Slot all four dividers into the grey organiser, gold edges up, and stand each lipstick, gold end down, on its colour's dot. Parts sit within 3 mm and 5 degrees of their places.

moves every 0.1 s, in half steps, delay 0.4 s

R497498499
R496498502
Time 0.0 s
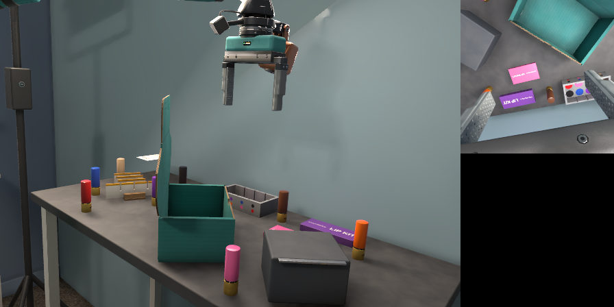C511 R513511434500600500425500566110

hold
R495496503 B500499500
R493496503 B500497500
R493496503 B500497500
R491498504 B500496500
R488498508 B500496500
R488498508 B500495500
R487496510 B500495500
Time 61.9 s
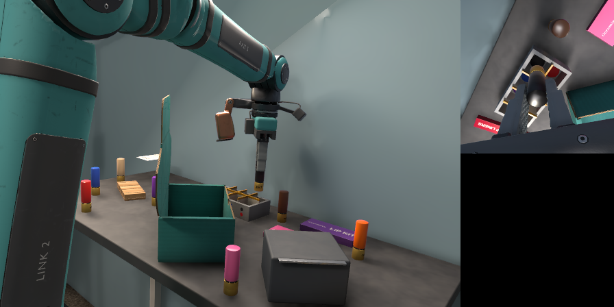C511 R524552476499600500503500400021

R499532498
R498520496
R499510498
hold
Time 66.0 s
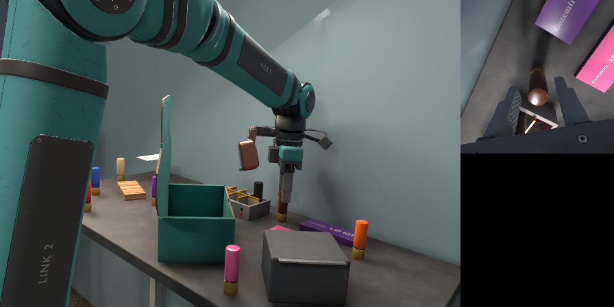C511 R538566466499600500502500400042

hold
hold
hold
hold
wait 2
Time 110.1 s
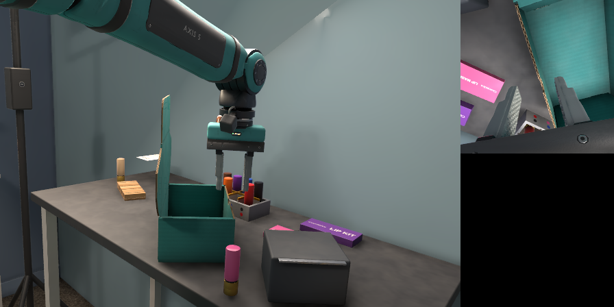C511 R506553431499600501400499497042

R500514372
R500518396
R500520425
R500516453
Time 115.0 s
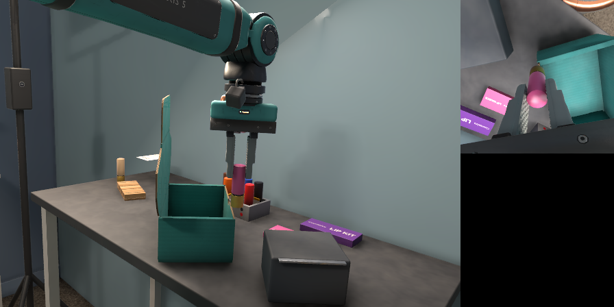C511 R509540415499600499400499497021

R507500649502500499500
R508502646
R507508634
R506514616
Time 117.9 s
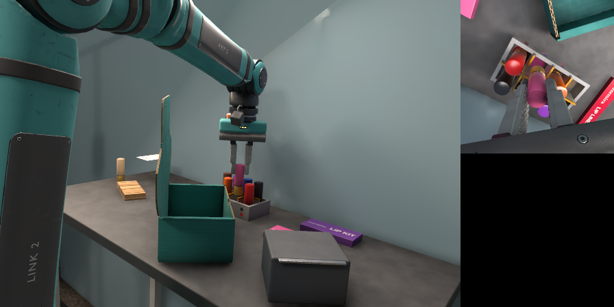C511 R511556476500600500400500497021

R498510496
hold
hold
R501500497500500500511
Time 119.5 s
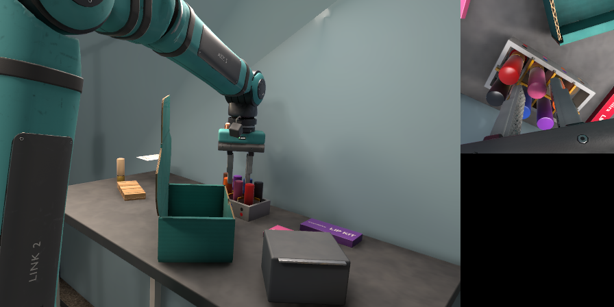C511 R511560476500600500400500497032

R381490571
R378492574
R377494573
R377496573
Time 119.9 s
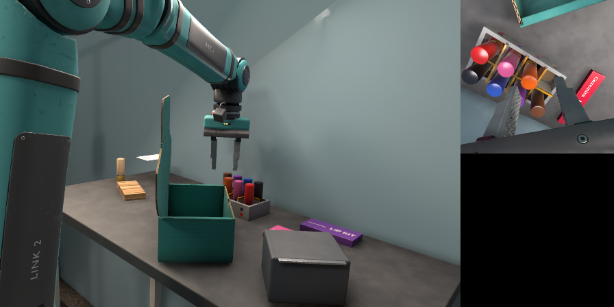C511 R499553483500600500400500497042

R377496573
R378498574
R376496575
R376498575
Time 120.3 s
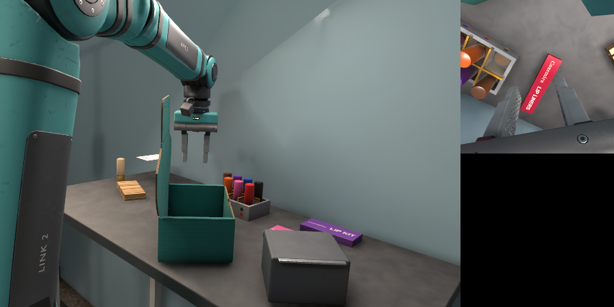C511 R480552495500600500400500497042

R377496573
R377498573
R377498573
R379502572
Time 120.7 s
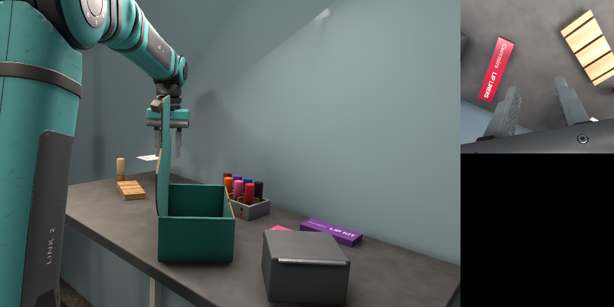C511 R459552507500600500400500497042

R390508567
R407516556
R431518541
R454518524
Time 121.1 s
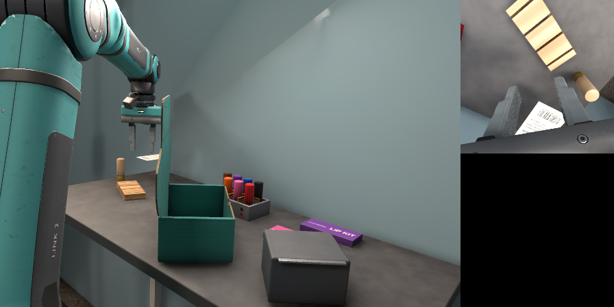C511 R439552519500600500400500497042

R476510511
hold
hold
hold
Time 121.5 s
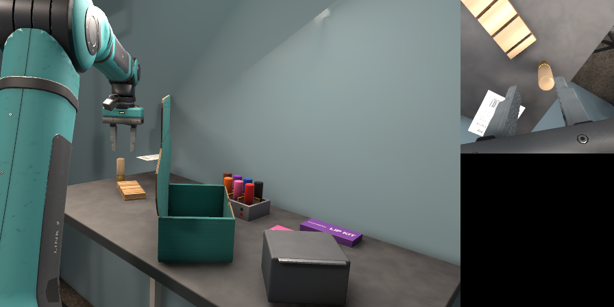C511 R424555528500600500400500497042

R499498498
hold
R500504500
R502518499
R503534501
R502546499
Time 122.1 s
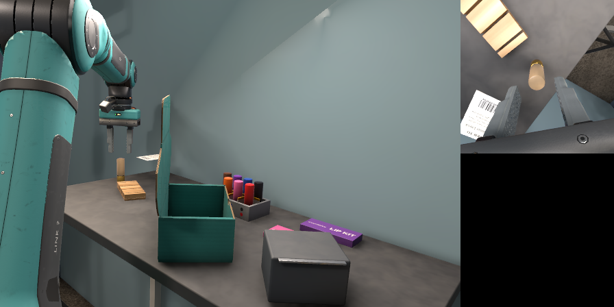C511 R422557529500600500400500497042

R499546498
R499536498
R501522497
R501508497
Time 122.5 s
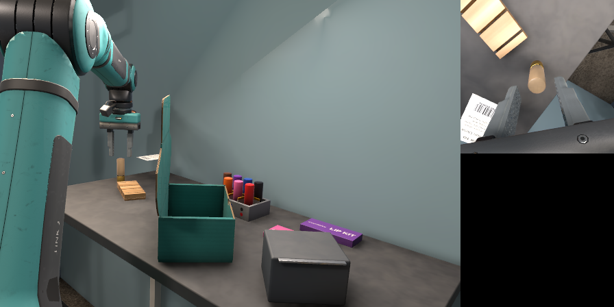C511 R422560530500600500400500497042

hold
hold
R499496498500500500474
hold
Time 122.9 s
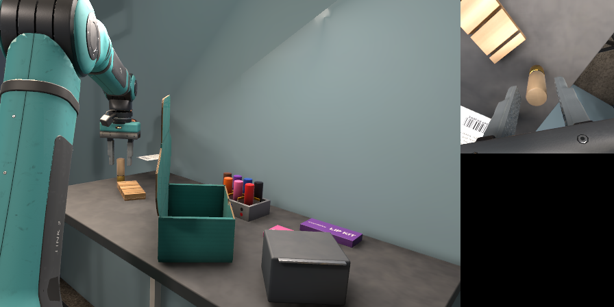C511 R422567530500600500400500497042

hold
hold
hold
hold
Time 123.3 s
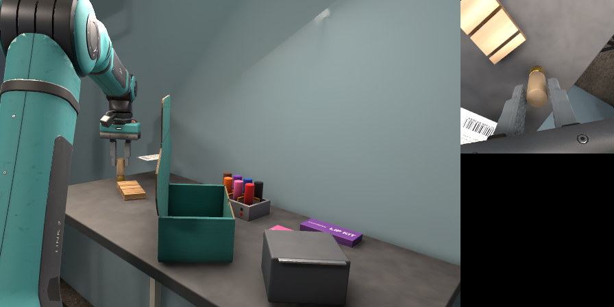C511 R422567530500600500400500497022

R501480497
R501458497
R506420493
R513394490
R526386481
R545398473
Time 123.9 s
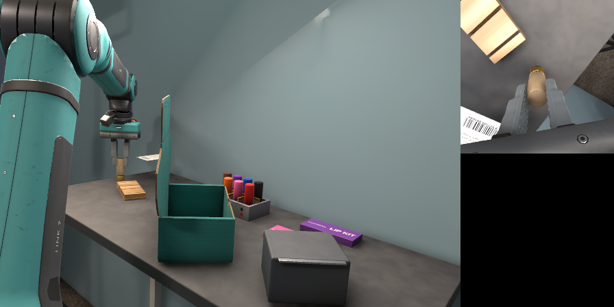C511 R422566530500600500400500497021

R567420460
R590440447
R607460437
R617474430
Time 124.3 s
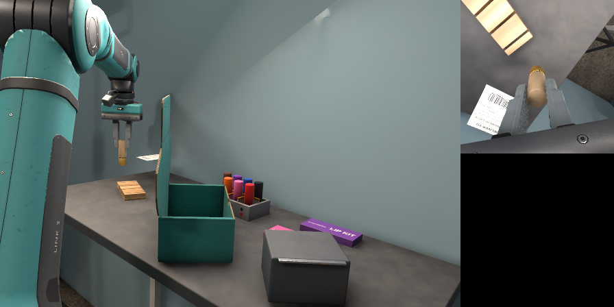C511 R425550528500600500400500497021

R623484427
R625490427
R627494426
R627496426
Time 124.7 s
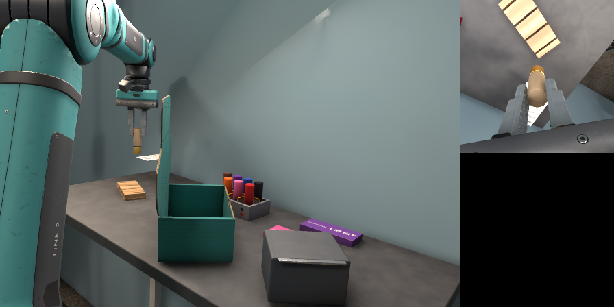C511 R439541521499600500400499497021

R627498426
R625496427
R625498427
R623500427
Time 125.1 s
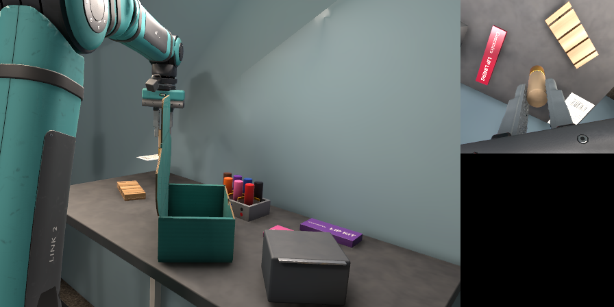C511 R460540509499600500400499497021

R613508434
R599512443
R572516456
R548514471
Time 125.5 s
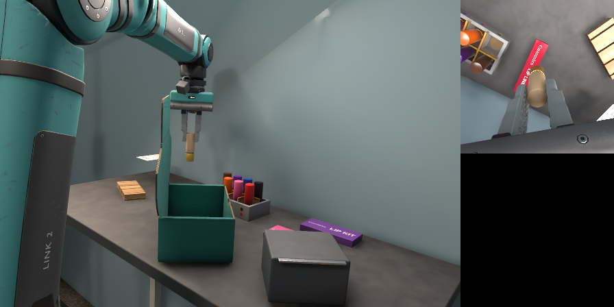C511 R481540498499600500400499497021

R525510482
R511504490
hold
hold
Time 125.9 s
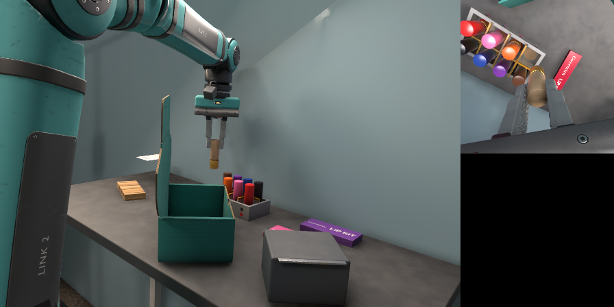C511 R496542490499600500400499497021

hold
R501512497
R500530496
R498554496
R498572496
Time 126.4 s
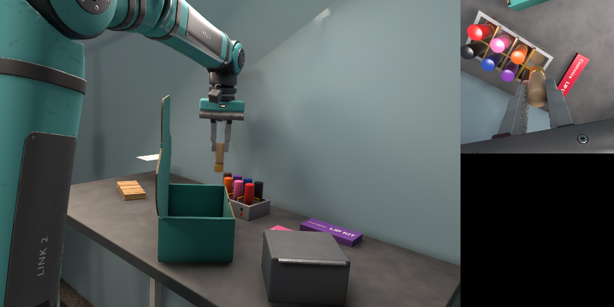C511 R498543488500600500400500497021

R498576496
R498572496
R498558496
R499548498
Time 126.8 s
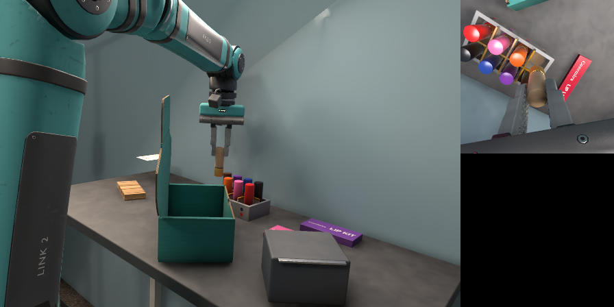C511 R498548488500600500400500497021

R501532497
R501520497
R501508497
hold
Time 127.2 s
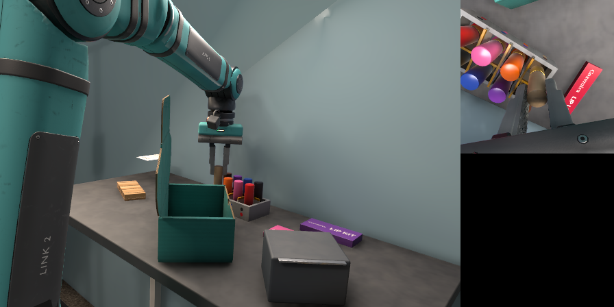C511 R498560488500600500400500497021

hold
hold
R499498498500500500511
hold
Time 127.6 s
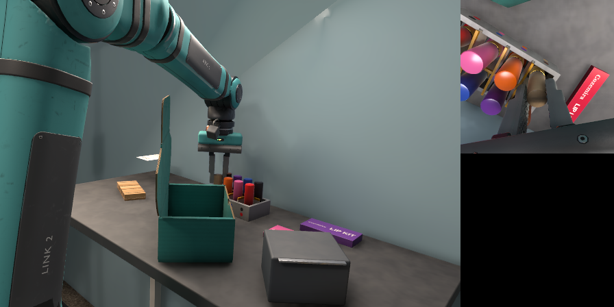C511 R498565488500600500400500497021

hold
hold
R501488497
R501474497
R501446497
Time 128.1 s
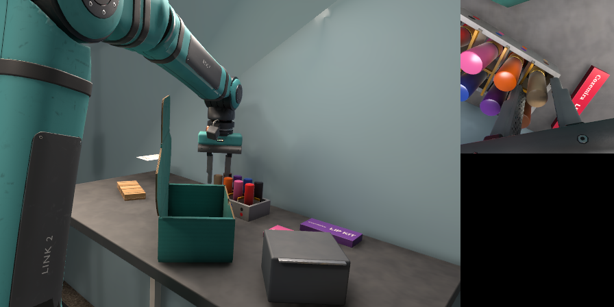C511 R498565488500600500400500497032

R500414496
R501394493
R500390491
R501408482500500500540
R502434471500500500540
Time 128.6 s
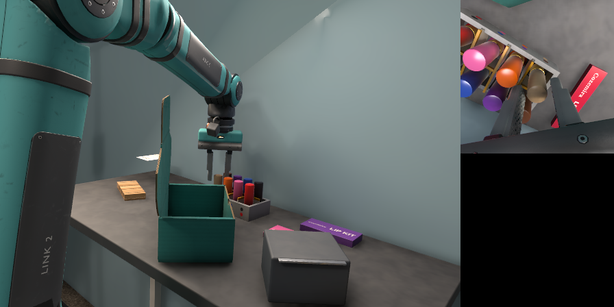C511 R498562488500600500400500497032

R503460463500500500540
R502482462500500500528
R502496471
hold
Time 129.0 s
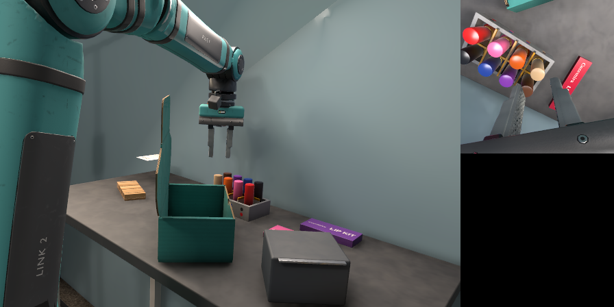C511 R498545487500600500400500497041

hold
hold
hold
hold
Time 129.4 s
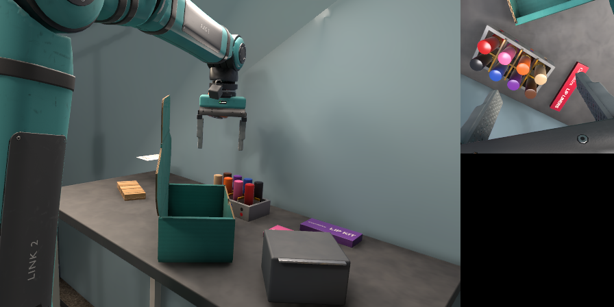C511 R499541482500600500400500497090

hold
hold
hold
hold
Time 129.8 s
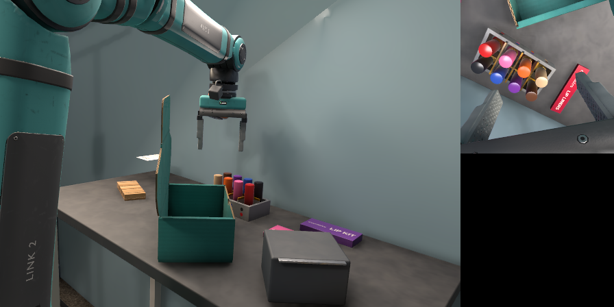C511 R499541481500600500400500497090

hold
hold
hold
hold
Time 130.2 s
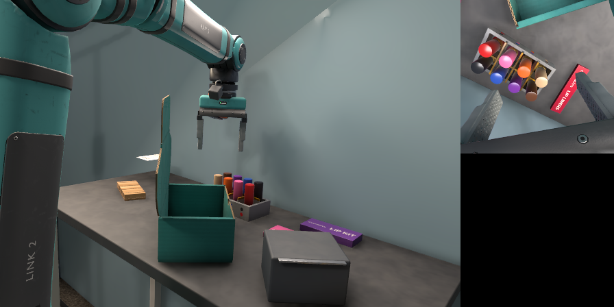C511 R499541481500600500400500497090

done
